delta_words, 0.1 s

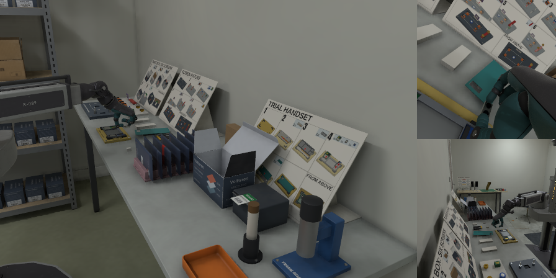R -374 493 1478, -1 99 11, 89 -4 46, 6, tips 18 28 104, 18 64 105, 6 33 76, -8 29 69, -17 31 62. Base. Camera 1345, 1 35 94, 100 -2 0

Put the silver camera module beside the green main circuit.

R left 38 down 2 away 41 tipaway 1 close 4t499502498i500496498m500500500r500500499l501500501 B500500500
